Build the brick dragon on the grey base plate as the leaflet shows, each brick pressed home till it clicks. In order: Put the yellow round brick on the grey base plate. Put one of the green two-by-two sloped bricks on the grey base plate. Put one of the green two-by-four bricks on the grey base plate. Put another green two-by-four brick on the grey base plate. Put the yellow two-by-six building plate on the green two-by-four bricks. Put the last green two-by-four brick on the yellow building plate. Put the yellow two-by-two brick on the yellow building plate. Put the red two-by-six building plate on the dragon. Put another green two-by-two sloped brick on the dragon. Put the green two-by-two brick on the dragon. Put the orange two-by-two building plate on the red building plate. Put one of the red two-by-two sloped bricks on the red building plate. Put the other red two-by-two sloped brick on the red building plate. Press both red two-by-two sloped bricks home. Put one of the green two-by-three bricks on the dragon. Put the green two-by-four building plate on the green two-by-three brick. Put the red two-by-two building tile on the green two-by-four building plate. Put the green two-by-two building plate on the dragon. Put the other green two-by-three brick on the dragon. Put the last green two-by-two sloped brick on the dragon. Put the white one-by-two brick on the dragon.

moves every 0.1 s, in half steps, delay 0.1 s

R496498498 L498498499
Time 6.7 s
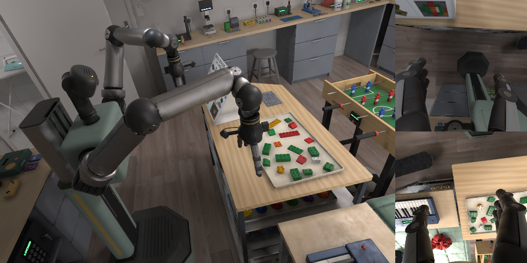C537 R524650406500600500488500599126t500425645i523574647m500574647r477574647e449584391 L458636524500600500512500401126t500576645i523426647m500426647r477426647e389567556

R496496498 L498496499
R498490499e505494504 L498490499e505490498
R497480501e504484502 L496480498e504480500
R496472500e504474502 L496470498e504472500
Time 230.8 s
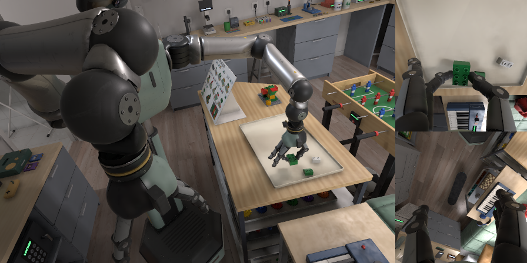C537 R472587308500600500573500569126t500425645i523574647m500574647r477574647e416521359 L571689444500600500600500506025t500522644i523416643m500479646r477419644e551590510

L510478621500496500500
L508478618e475474590
L508478618501498502500
L509478615500498500500
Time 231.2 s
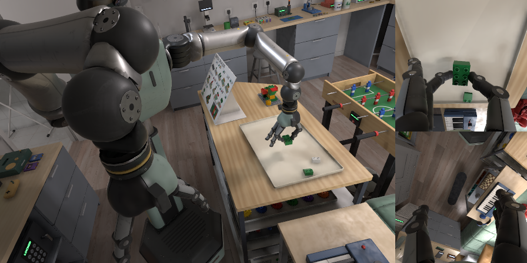C537 R472587308500600500573500569126t500425645i523574647m500574647r477574647e416521359 L573685468500600500600500508025t500522644i523416643m500479646r477421645e547586528

L508480618500498500500
L507478621500496500500
L508478618
L508478618501498502500
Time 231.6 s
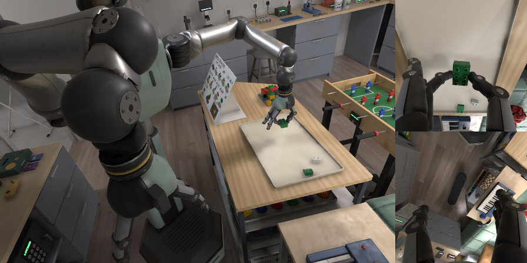C537 R472587308500600500573500569126t500425645i523574647m500574647r477574647e415521359 L575680497500600499599500510025t500522644i523416643m500479646r477421645e533580551

L510478617500496500500
L509478615
L508478618502498499500e455492544
L507478616502498499500
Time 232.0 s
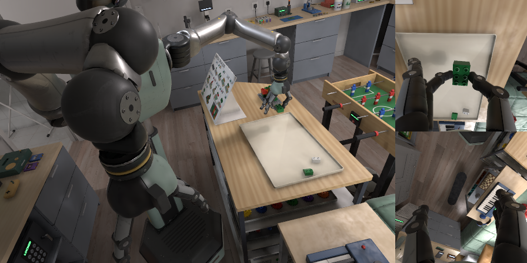C537 R472587308500600500573500569126t500425645i523574647m500574647r477574647e416521359 L577676520500600500599500512025t500522644i523416643m500479646r477421645e524577561

L507478616500496500500
L508478618e470476520
L509480615500498500500
L509482615502496499500e486474507
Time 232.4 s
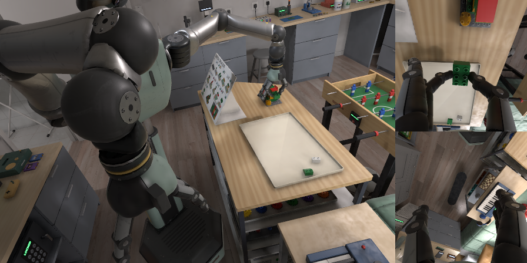C537 R472587308500600500573500569126t500425645i523574647m500574647r477574647e416521359 L580671550499600500599501514025t500522644i523416643m500479646r477421645e514572569

L510486614e496476500
L508492606e503488496
L506496594500498500500e505502497
L503504566e511506494
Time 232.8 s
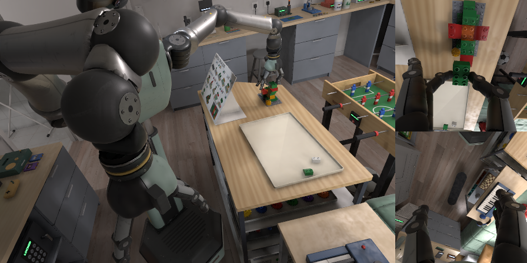C537 R472587308500600500573500569126t500425645i523574647m500574647r477574647e416522359 L582670571500600500599500515025t500522644i523416643m500479646r477421645e513569569

L501518540502498499500
L498520517
L497510504
hold
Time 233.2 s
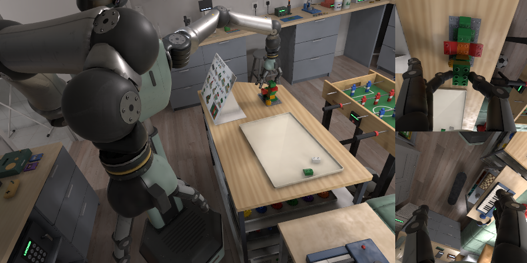C537 R472587308500600500573500569126t500425645i523574647m500574647r477574647e416521359 L582673578500600500599500517025t500522644i523416643m500479646r477421645e515570568

hold
hold
L500500500
L502502499501500502500
L499504498
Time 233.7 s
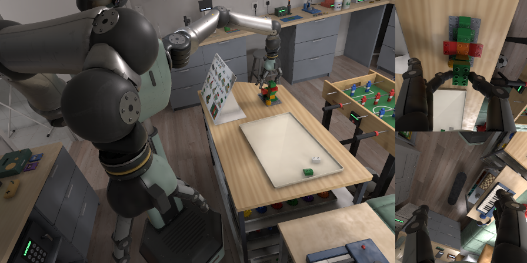C537 R472587308500600500573500569126t500425645i523574647m500574647r477574647e416521359 L583674578500600501599500517025t500521644i523416643m500479646r477421645e515570568

L497506499
L496506500
L496506500
hold
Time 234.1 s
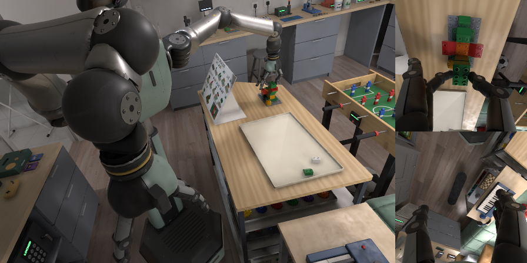C537 R472587308500600500573500569126t500425645i523574647m500574647r477574647e416521359 L583675578499600501599501517025t500521644i523416643m500479646r477421645e517571567

hold
hold
L496506502497500499500
L496514502
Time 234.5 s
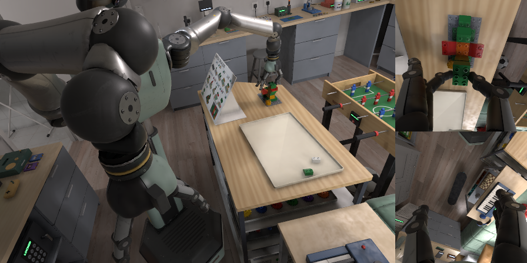C537 R472587308500600500573500569126t500425645i523574647m500574647r477574647e416521359 L583676578499600501599501517025t500521644i523416643m500479646r477421645e517571567

L497518504t500479491m500533484r500501500
L497520504
Lt500478491m500534484
hold
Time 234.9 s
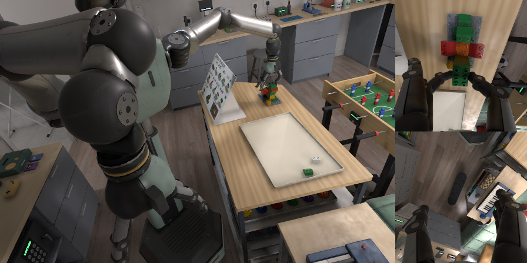C537 R471587307500600500573500569126t500425645i523574647m500574647r477574647e416521359 L583677578500600500599500517025t500521644i523416643m500479645r477422645e517572566

L496506502t500477491m500535484
L496498502
L496498502
hold
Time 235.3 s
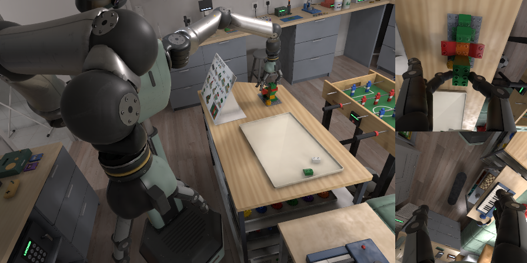C537 R472587308500600500573500569126t500425645i523574647m500574647r477574647e416521359 L583677578499600500599501517025t500521644i523416643m500479646r477422645e517571567

L496498500
hold
Lt500482493i500496498m500528488
Lt500494498i500499499m500510497
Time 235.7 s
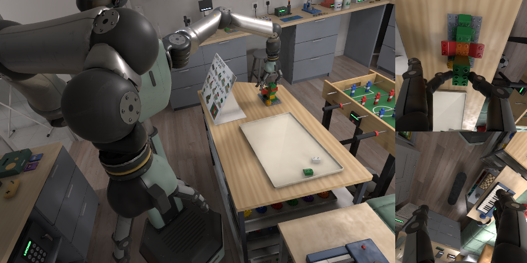C537 R472587308500600500573500569126t500425645i523574647m500574647r477574647e416521359 L583677578499600500599501517025t500521644i523416643m500479646r477422645e517571567

Lt500501500i500501500m500500501
Li500501501m500499500
L498498501i500503502
Lt500501500m500499500
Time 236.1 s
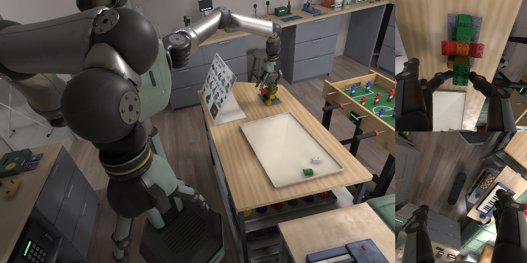C537 R472587308500600500573500569126t500425645i523574647m500574647r477574647e416521359 L583677578499600500599501517029t500523644i523416643m500477647r477422645e517571567

Lt500503500i500498499m500498500r500495498
L496496500t500508500i500491494m500493500r500489494
L496492497t500510501m500490500r500486492
L497476495i500488492m500493500r500486492
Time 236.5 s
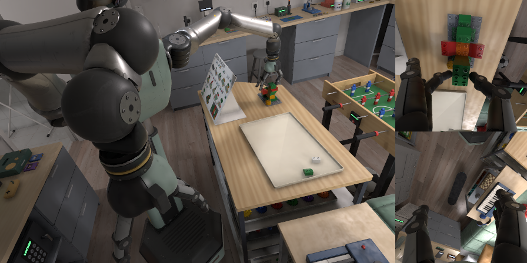C537 R472587308500600500573500569126t500425645i523574647m500574647r477574647e416521359 L583676579499600500599501517034t500526644i523414642m500474646r477418643e517571567

L498460483499502498500i500491494r500488492
L497468447i500487489r500490492
L495484410500504500500t500501500i500491493
L498498388i500493494r500494495
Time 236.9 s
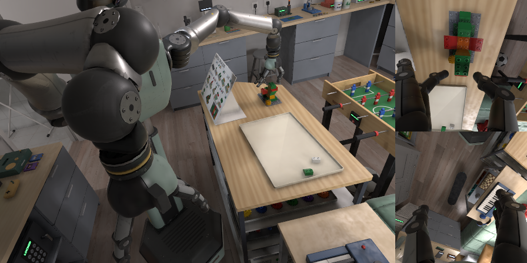C537 R472587308500600500573500569126t500425645i523574647m500574647r477574647e416521359 L583671573500600499599500516048t500533645i523404635m500468647r477404635e514569568

L498506381500504500500e520516487
L498512381500506500500r500494495e526524484
L497516379500506500500
L497516382500506500500
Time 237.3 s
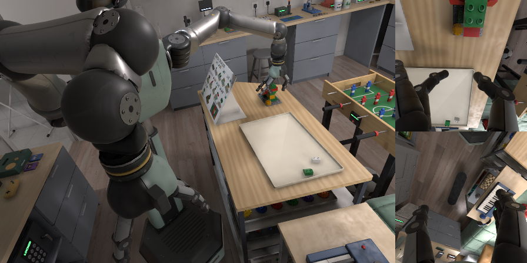C537 R472587308500600500573500569126t500425645i523574647m500574647r477574647e416521359 L583672547500600500599500512048t500534645i523397629m500468646r477399631e517572566

L497518382
L497518379500504500500
L498518381500506500500
L498518381500506500500
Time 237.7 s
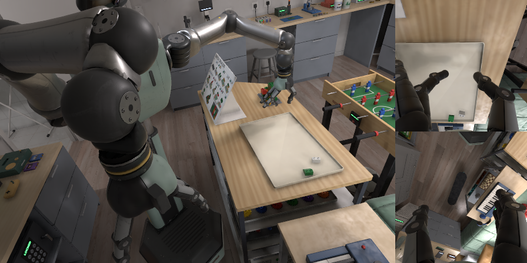C537 R472587308500600500573500569126t500425645i523574647m500574647r477574647e416521359 L583677521500600500600500509048t500534645i523397629m500468646r477398629e527576559

L498518381500504500500
L497516382500504500500
L497516379500506500500
L497518379500506500500
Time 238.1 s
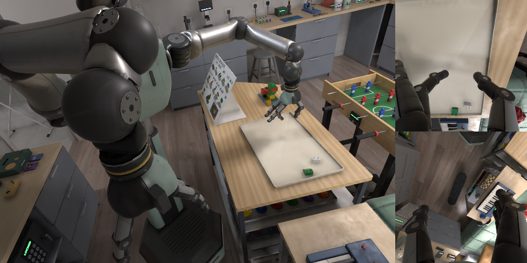C537 R472587308500600500573500569126t500425645i523574647m500574647r477574647e415521359 L584681491500600500600500505048t500534645i523397629m500468646r477398629e540584541

L497518382499504498500
L497516382499504498500
L498516384500506500500e534522396
L498518381500506500500
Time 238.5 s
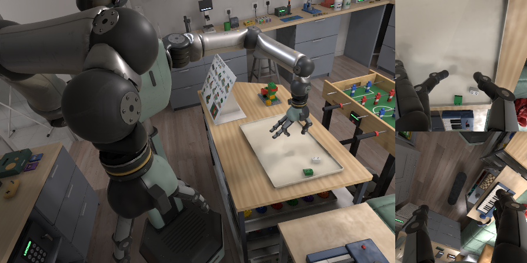C537 R472587308500600500573500569126t500425645i523574647m500574647r477574647e415521359 L584685468500600500600500501048t500534645i523397629m500468646r477397629e547589527

L499516378499504498500
L496516385499504498500
L497516395499504498500
L497524422499504498500
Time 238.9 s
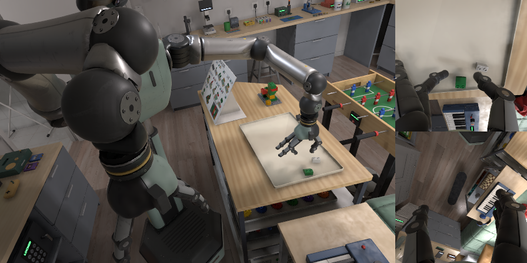C537 R472587308500600500573500569126t500425645i523574647m500574647r477574647e415521359 L584690439500600500600500497048t500534645i523397629m500468646r477397629e551595498

L497530447
L497520477
hold
hold
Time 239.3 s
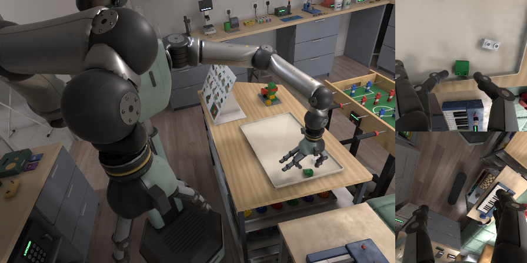C537 R472587307500600500573500569126t500425645i523574647m500574647r477574647e415521359 L584695429500600500600500496048t500534645i523397629m500468646r477397629e551597490

hold
L499510503500498500500t500498500m500502500
L499522503500496500500t500494500m500505500
L499524503t500491500m500508500
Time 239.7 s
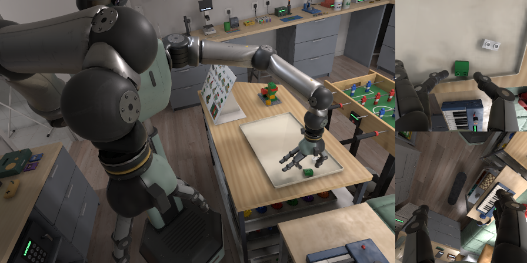C537 R472587308500600500573500569126t500425645i523574647m500574647r477574647e415521359 L584696430500600500600500497048t500534645i523397629m500468647r477397629e551598490

L498518501t500489500m500511500
L497512499t500495500m500505500
L496508502t500493498i500502501m500510497r500501501
Lt500485495i500504504m500522492r500504503
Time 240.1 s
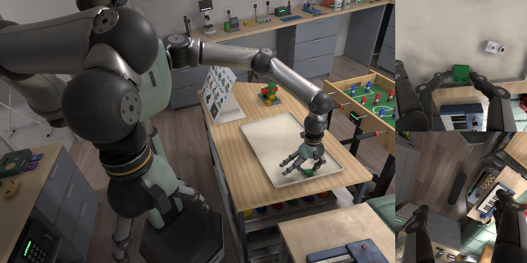C537 R472587308500600500573500569126t500425645i523574647m500574647r477574647e415521359 L585701430500600500600500498030t500524645i523397629m500477647r477397629e550600489

Lt500477490i500506505m500533484r500507506
L497496499t500476490i500506505m500533484r500507506
L497490499t500476490i500506505m500533484r500506505
L498470501i500506505r500506505
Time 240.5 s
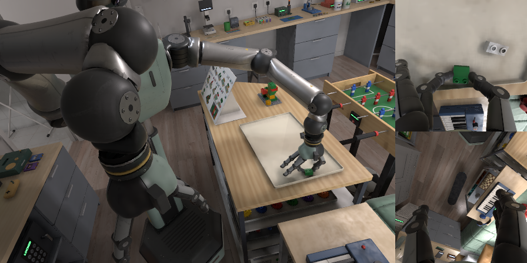C537 R472587308500600500573500569126t500425645i523574647m500574647r477574647e415521359 L584702430500600500600500498025t500522644i523403634m500479645r477403634e550600489

L497452508500496500500i500507505r500506504
L495448534500478500500
L498454564502456499500r500503502e508470559
L498468582501446502500i500504502r500505503e503474571
